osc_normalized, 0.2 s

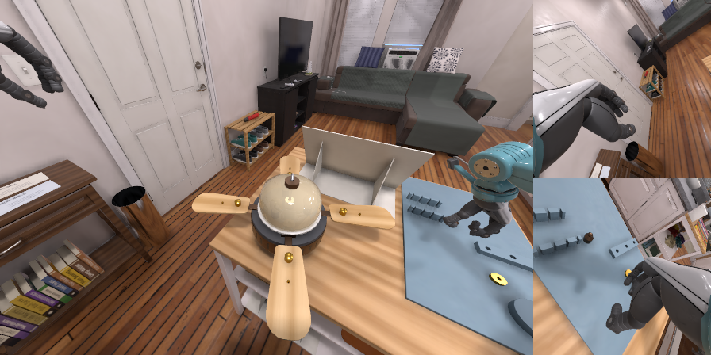R 457 -528 124, -5 28 -96, -25 -93 -26, 27, tips 16 18 106, 16 76 108, 6 43 74. L 507 388 466, 34 1 -94, -94 -5 -34, 26, tips 15 -26 124, 21 -68 125, 5 -68 125. Base. Head 0 39. Camera 173 0 545, 78 0 -63, 0 -100 0

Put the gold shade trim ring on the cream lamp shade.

[-0.152, -0.217, -0.089, -0.128, 0.024, -0.289, 0.45, 0.000, 0.000, 0.000, 0.000, 0.000, 0.000, 0.000, 0.000, 0.000, 0.000, 0.000, 0.000, 0.000, 0.000, 0.000, 0.45, 0.000, 0.000, 0.000, 0.000, 0.000, 0.000, 0.000, 0.000, 0.000, 0.000, 0.000, 0.000, 0.000, 0.000]
